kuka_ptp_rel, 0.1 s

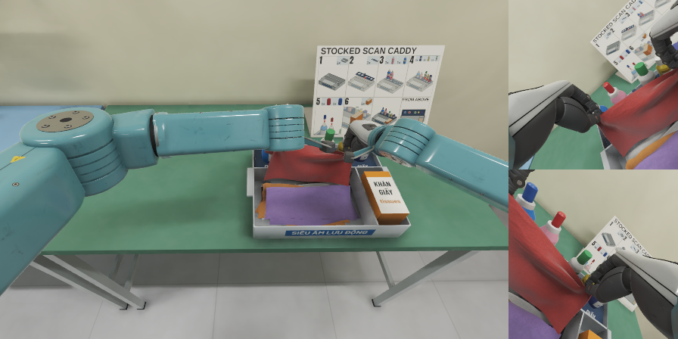R joints 60 50 -66 102 25 -59 60, 592 -257 129, 24 -1 -97, 97 -1 24, 0, tips 15 45 122, 21 55 126, 4 52 124. L joints 85 2 -92 82 28 -79 86, 575 -63 176, 24 -1 -97, -97 1 -24, 0, tips 15 -48 121, 23 -55 125, 4 -53 124. Torso joints 342. Base. Head 0 49. Camera 134 0 575, 66 0 -75, 0 -100 0

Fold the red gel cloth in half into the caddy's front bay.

R: PTP_REL {A1 -0.02, A2 0.14, A3 -0.01, A4 0.60, A5 0.45, A6 -0.65, A7 -0.06}
L: PTP_REL {A1 -0.23, A2 0.19, A3 0.08, A4 0.88, A5 0.14, A6 -0.69, A7 0.23}
